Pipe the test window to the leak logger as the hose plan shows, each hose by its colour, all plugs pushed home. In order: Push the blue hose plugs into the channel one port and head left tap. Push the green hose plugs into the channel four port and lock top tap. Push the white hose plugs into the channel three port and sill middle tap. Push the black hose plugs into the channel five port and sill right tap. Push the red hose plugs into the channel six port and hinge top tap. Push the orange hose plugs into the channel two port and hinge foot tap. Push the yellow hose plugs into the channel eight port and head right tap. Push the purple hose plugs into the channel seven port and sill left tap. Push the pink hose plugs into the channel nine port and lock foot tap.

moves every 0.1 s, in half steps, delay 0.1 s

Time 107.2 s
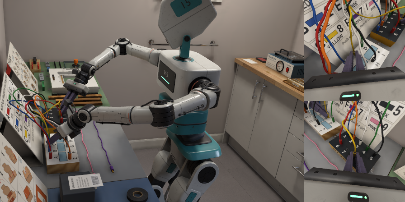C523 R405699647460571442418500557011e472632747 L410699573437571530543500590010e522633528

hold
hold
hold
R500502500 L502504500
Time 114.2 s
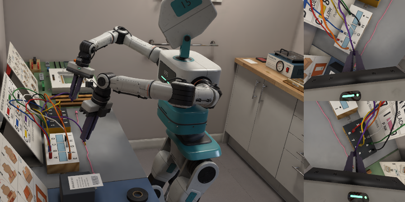C523 R417682652476595479407484532010e467613734 L448682557468595503556516581010e536611522

R474522450464516507500 L455524510524484526500
R478524458464514507500 L465526509526486526500
R481526466464514507500 L470526507526486526500
R484524473464516505500 L476524506526484526500
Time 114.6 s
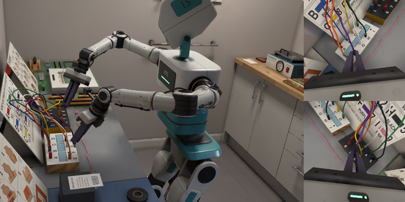C523 R411687642468585458412490546010e467620736 L439687559449585516543509590010e539617518

R486524479464516505500 L480522506524484524500
R488522483472512504500 L484520505518488519500
R491520487482508504500 L486516505513492513500
R495512492 L492510503507496507500
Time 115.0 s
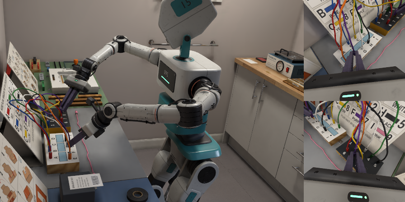C523 R408692637461572443417499556010e468628741 L434692561435573522533501594010e544625515

R500504498496500500500
R500500500498500500500
R500500500
hold
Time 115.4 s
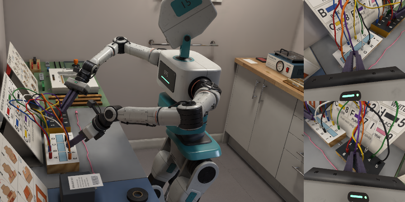C523 R408693637460570441418500557010e468629742 L434693561433571523532500595010e545626514

hold
R500504500 L500504500
R500508500502500500500 L498508500
R500514500 L498514500
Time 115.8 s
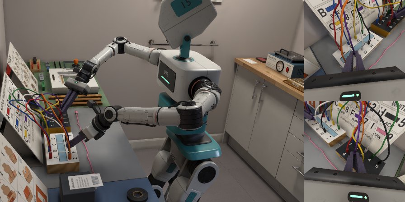C523 R408693637460571442418500557010e468629741 L434693561433571523532500595010e545627514

R500518502 L500520500
R502524502502500500500 L502526500500500498500
R502528502504500498500e495500492 L502528500498500496500e492504503
R502532502 L504532498497500494500e488500505
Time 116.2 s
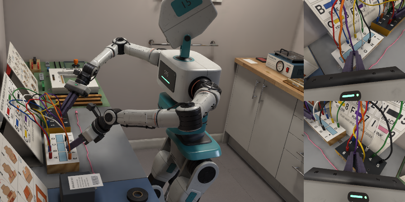C523 R408696637459571442418499557010e468631741 L434696561433570523532500595010e544628515

R502534504505500494500 L504534498499500492500
R503530506 L506530497
L506530497
hold
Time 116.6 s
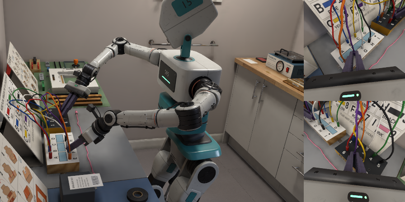C523 R408697637460571442418499557010e467630740 L434697561433570523532500595010e543628515

hold
R503542506507500493500 L506544497497500490500
R505554508509500493500 L508558497497500486500
R505566508513500491500 L510570495497500484500
R507576509515500487500 L512580495496498480500
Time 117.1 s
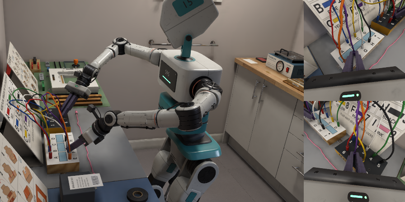C523 R408698637459570442418498557010e467631740 L434698561433570523533501595010e543628515

R507572511 L514576495
R507574511515502485500 L514578495496500480500
hold
hold
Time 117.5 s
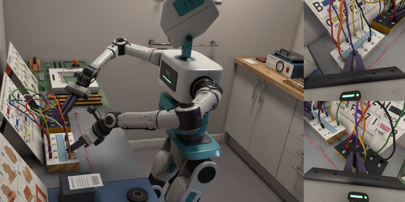C523 R408699637459571442418499557011e467632739 L434699561432570523533501594010e543629515

R505552508511500489500 L510554497497498484500
R503532506507500491500 L506532497499498488500
R502518504503500494500 L504518498499500492500
R500508502502500496500 L502508500499500494500
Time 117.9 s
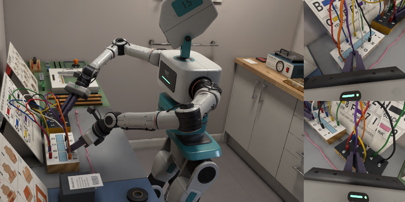C523 R408699637460571442418499557011e467632740 L434699561432570523532500595011e543629515

R500502500502500498500 L502502500500500496500
R500498500 L500498500500500498500
R500496500 L500496500
hold
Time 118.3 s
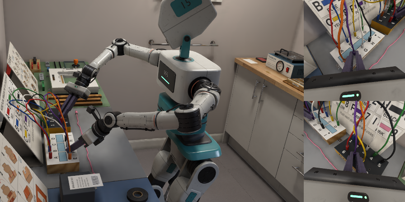C523 R408699637460571442418500557011e468632741 L434699561433570523533500595011e544629515

hold
R500496500500500500510 L500496500500500500510
R500496500500500502509 L500496500500500500509
hold
hold
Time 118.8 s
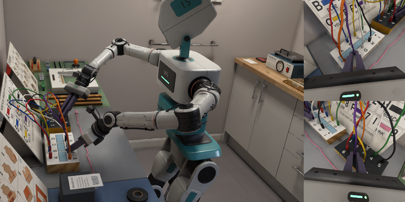C523 R408698636460571442418499557021e468631740 L434699561433571523533500595011e544629515

hold
hold
R504500504 L504500500e502492500
R507494507504498498500e502486502 L510494497498502496500
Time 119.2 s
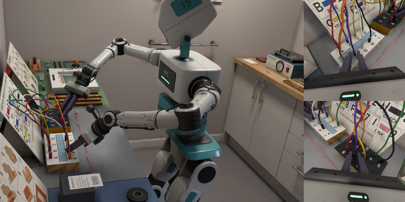C523 R408698637460571442418499557020e468631741 L433698561433571523533500595021e544629515

R507486511514494497500 L514488495491506491500
R507482511526490496500 L514486495480510482500
R511482513534486495500 L516484495476514476500
R514480517536484495500 L520480494476516474500
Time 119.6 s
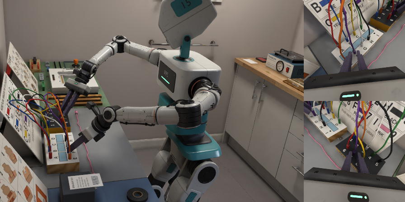C523 R409696639463577448415495553020e467627739 L436696560439577520537505593020e543625516

R516476521536484495500 L523476492474516474500
R516472525536484495500 L525474492474516474500
R517470531536484495500 L529472487476516474500
R517470537536484495500 L533470483476516474500
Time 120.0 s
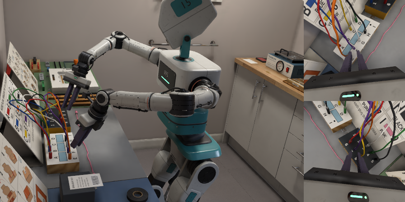C523 R413690643472590467409486539020e465619732 L441691559458590510550514586020e536617520

R518472543536484495500 L536470479474516474500
R516474549536484493500 L540474474474516476500
R515482555536486493500 L541480468474514476500e488468521
R513492561536486495500 L543490462474514474500e486472521
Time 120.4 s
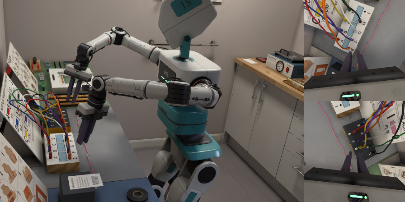C523 R416684653478597489404481523020e464612727 L449684554476597496563518576020e533610525

R509502561536484495500 L541500460474516474500
R507514560536484495500 L537514459476516474500
R505524554536484495500e494492474 L531526461476516474500
R502532546536484495500 L523536466474514474500
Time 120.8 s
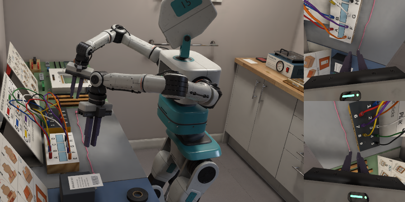C523 R419684666482597513402481506020e464609724 L458684546493598479575519564020e530606528

R501536538536484495500 L518538474474514474500
R501542530536484495500 L512540481474516476500
R500540520536484495500 L507538487474516476500
R501536512536484495500 L505536492474516474500
